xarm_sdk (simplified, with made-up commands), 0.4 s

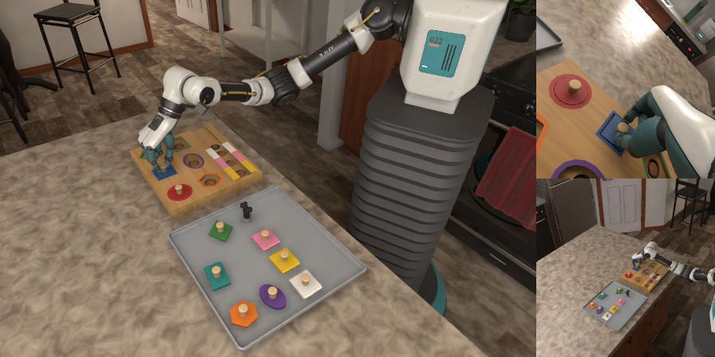R 554 -545 50, 3 0 -100, 97 -23 3, 2, tips 15 35 124, 16 59 126, 7 45 62, -10 42 56, -22 42 51. Base. Camera 1086 105 662, -66 -40 -64, -51 86 -1
arm.set_servo_cartesian([554.4, -545.5, 49.7, 178.5, -0.4, 76.7])
arm.set_gripper_position(19)
arm.move_thumb(14.9, 34.7, 124.3)
arm.move_index(15.8, 58.6, 125.9)
arm.move_middle(6.9, 45.0, 62.4)
arm.move_ring(-9.9, 42.3, 56.0)
arm.move_little(-22.0, 42.1, 50.7)
base.move(0.0, 0.0, 0.0)

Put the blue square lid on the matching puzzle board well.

arm.set_servo_cartesian([555.1, -546.5, 57.2, 178.6, -0.6, 76.6])
arm.set_gripper_position(2)
arm.move_thumb(16.0, 46.5, 120.3)
arm.move_index(17.8, 46.8, 121.5)
arm.move_middle(6.8, 45.1, 62.3)
arm.move_ring(-10.4, 41.9, 56.7)
arm.move_little(-21.6, 42.1, 50.6)
